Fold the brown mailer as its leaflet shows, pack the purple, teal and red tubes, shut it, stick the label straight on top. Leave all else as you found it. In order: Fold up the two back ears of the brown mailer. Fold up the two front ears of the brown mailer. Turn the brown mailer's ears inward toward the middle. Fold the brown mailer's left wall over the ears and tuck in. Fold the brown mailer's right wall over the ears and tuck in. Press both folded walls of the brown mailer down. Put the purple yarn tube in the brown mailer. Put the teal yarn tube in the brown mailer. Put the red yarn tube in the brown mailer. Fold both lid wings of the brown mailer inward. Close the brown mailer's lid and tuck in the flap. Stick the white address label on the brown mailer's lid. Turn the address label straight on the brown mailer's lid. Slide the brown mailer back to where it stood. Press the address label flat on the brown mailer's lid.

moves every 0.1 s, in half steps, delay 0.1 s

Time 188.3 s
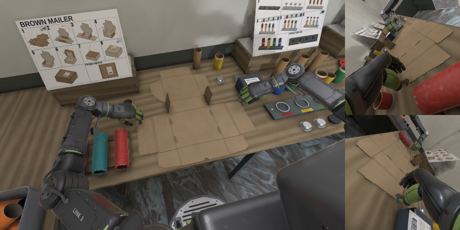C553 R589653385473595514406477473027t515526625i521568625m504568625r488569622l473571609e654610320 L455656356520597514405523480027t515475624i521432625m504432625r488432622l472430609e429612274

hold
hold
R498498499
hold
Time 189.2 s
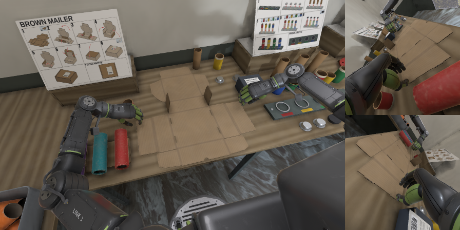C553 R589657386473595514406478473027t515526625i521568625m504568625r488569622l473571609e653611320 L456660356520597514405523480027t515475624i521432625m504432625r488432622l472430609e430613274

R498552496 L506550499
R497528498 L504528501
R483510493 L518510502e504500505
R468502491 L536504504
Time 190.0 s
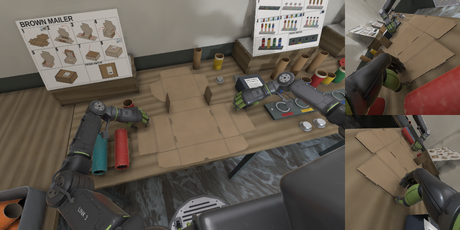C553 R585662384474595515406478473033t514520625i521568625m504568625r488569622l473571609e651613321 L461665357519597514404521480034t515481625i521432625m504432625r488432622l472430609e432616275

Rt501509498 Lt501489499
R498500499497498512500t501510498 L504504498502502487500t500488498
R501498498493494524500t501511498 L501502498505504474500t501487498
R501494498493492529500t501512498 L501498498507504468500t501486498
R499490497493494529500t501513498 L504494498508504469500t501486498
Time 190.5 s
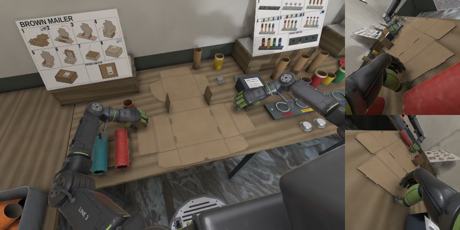C553 R585661384462592511410466471032t515520625i521568625m504568625r488569622l473571609e650615320 L460664357532594516408534481033t515480625i521432625m504432625r488432622l472430609e433618276

R495486497496496521500t501514498 L508488498505504477500t500484497
R489478495498496511500t501515497 L513482499t501483497
R486468493t501517497 L519470500t501481497
R492462494t500499500 L512464501t500501500
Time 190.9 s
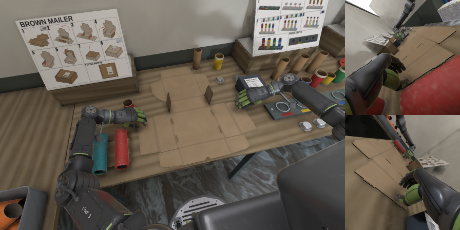C553 R584657384453588508415457470019t516534623i521568625m504568625r488569622l473571609e649616321 L462661357541590517411543483017t516465623i521432625m504432625r488432622l472430609e434619276

R489460495t499493502 L513458502t499508502
R483460496t499492502 L516460501t499510502
R480462494499500502500 L519462500501500498500
R480464494 L521464502502500497500
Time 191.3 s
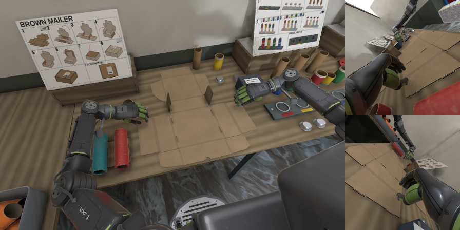C553 R581650383453588508415457470026t515527624i521568625m504568625r488569622l473571609e650614321 L465653358541590518412544484025t515472624i521432625m504432625r488432622l472430609e432617275

R492464497501500503500 L509462501e493486503
R510464499 L491462496e490480501
R514474500 L487474494
hold
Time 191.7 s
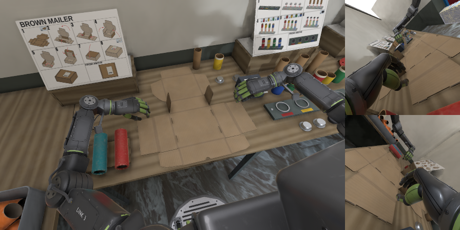C553 R581643383452587508415456470026t515526624i521568625m504568625r488569622l473571609e651612321 L465646358542589518412545484027t515474624i521432625m504432625r488432622l472430609e431614275

hold
hold
R504496464493500493500e523486487 L513496463494500506500
R508492431487502484500 L527494427491500511500
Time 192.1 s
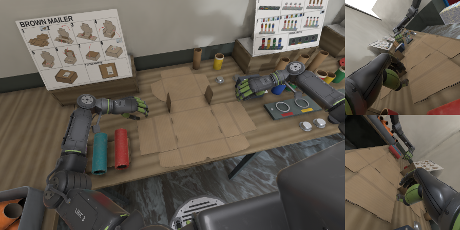C553 R581643381454588505414457471026t515526624i521568625m504568625r488569622l473571609e653611320 L466646355541590517411543483027t515474624i521432625m504432625r488432622l472430609e429614272

R510490416486502481500 L532494408489500512500
R510492416486502481500 L531494410489500512500
R505500420488502482500 L533502414489498512500e474474437
R503510420488500485500 L537510419491500511500e478470440
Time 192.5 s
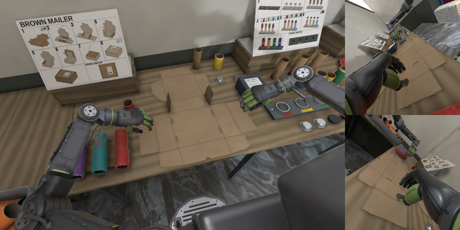C553 R583642360468595496408468477026t515526624i521568625m504568625r488569622l473571609e663605312 L473645334530595509407532479027t515474624i521432625m504432625r488432622l472430609e422610256

R495522420492500487500 L541522427492500509500
R490532421496500492500 L545534432494500506500
R487540422499500494500 L548542436498500503500
R486540426 L546542442498500503500
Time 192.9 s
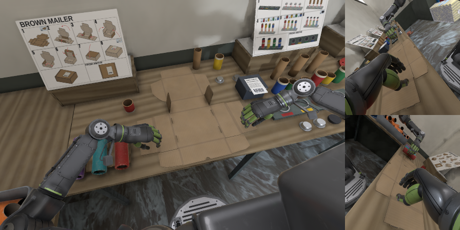C553 R582649345474596494406473478026t515526624i521568625m504568625r488569622l473571609e669603304 L481652321526596506406527478027t515474624i521432625m504432625r488432622l472430609e419606246

R492524454 L529526464
R497506483 L509508487
hold
hold
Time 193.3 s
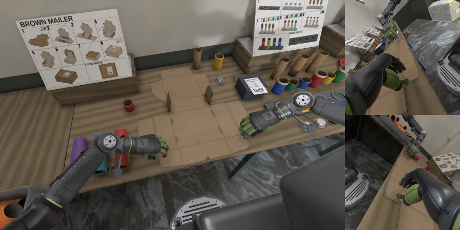C553 R580653339475596494406474478026t515526624i521568625m504568625r488569622l473571609e670603302 L485656316525597506406526478027t515474624i521432625m504432625r488432622l472430609e419606243

hold
hold
R507482536504500501500 L485480531504500501500
R514466574507500500500 L469464561508500503500
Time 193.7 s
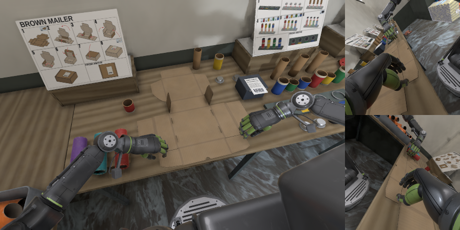C553 R581651342474597495406474478026t515526624i521568625m504568625r488569622l473571609e669603303 L484654318525597507406526478027t515474624i521432625m504432625r488432622l472430609e419607245

R515462586507500500500e476504537 L462460576508500503500
R515470582504498501500e475502538 L460468579508500503500
R516480573506500499500 L456478581511500505500
R516490563506500499500 L453490579513498506500
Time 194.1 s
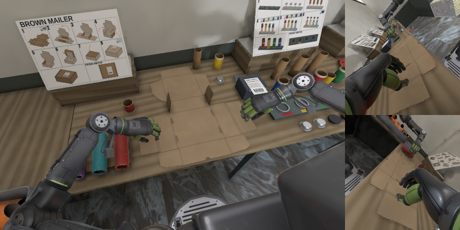C553 R584645361474597499406475476026t515526624i521568625m504568625r488569622l473571609e664604311 L475648336523596513405525480027t515474624i521432625m504432625r488432622l472430609e422610256

R517496557506500499500 L452496576516498506500e515504553
R517502557506500499500 L451500578516500506500
R516504556507500497500 L450502579514500507500
R517510554 L450510575513498506500
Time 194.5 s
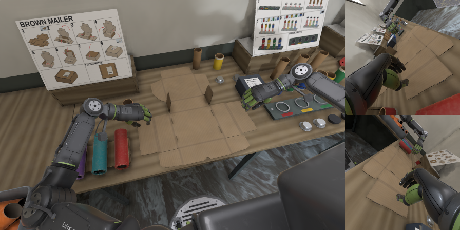C553 R588645375475597503406476475026t515526624i521568625m504568625r488569622l473571609e658606317 L462649357519595524404523482027t515474624i521432625m504432625r488432622l472430609e426612268

R520532547504500498500 L453530560511498505500
R521554538 L460554543507500504500
R514568522 L476566522
R506566509 L490566508
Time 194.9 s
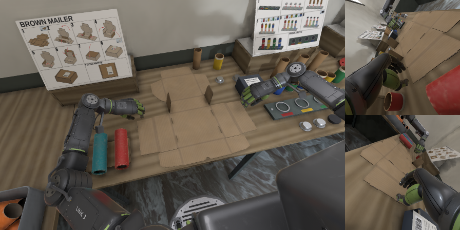C553 R592656383475597504406477475026t515526624i521568625m504568625r488569622l473571609e652610321 L456659365517595527404522483027t515474624i521432625m504432625r488432622l472430609e432615277

R500546500 L498548499502498501500
R495524497 L504524498
R479508491 L522508503502500501500
R464500488e495500504 L536506507e504502508
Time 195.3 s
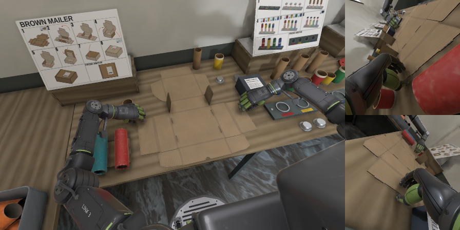C553 R589663382475597504406477475027t515526624i521568625m504568625r488569622l473571609e651614321 L458665366516594529404522483027t513474624i521432625m504432625r488432622l472430609e434618278

R471500493 L530506505
Lt503500500
Lt503497500
Lt503496500
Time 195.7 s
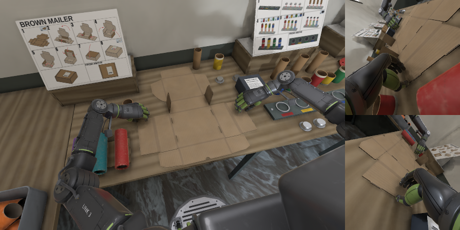C553 R587662382476597504406478475030t515523625i521568625m504568625r488569622l473571609e650613322 L460665366515594529404521483030t513478625i521432625m504432625r488432622l472430609e434617278

R498502499501500503500t500504499 L506506499499502494500t503495499
R501500498497498515500 L502504497503504485500t503494499
R503496499492498526500t500505499 L501500496505508474500t504493499
R503492499493498529500 L501496496505508470500
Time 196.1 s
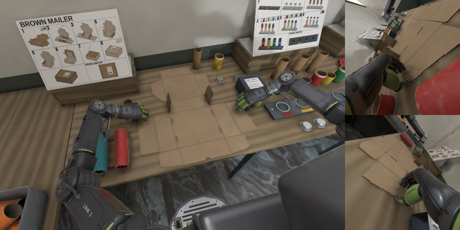C553 R587662382467594502408469475030t515523625i521568625m504568625r488569622l473571609e650615321 L459665366524592530406530486030t514478624i521432625m504432625r488432622l472430609e435619279

R503488499494496527500t500506499 L502492497506508473500t504492499
R499482497495496518500t500507499 L505486496505506482500t504491499
R493478496t500509499 L509480497t503490499
R493482496t500511498 L509482497t502488498
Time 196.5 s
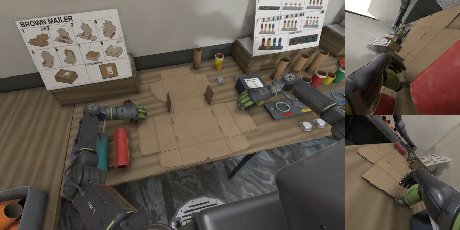C553 R587659382456590498413457475033t515520625i521568625m504568625r488569622l473571609e649616321 L459662366537587532410542490033t516480625i521432625m504432625r488432622l472430609e437620280

Rt500512498 Lt502486498
Rt500514498 Lt502485498
Rt500515497 Lt502485497
R493494496t500515497 L510494499t502484497
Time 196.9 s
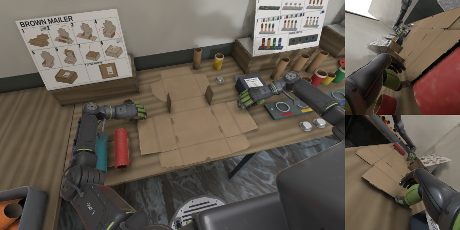C553 R588658382456590498413457475032t515521625i521568625m504568625r488569622l473571609e649616321 L459662366537587532410542489031t516479625i521432625m504432625r488432622l472430609e436620280

R489480495t500516497 L514480500
R483466493501500503500t500517496 L521466502t502483496
R476460493t500518496 L525458502t502482496
R474460492t500519496 L528460504t502481495
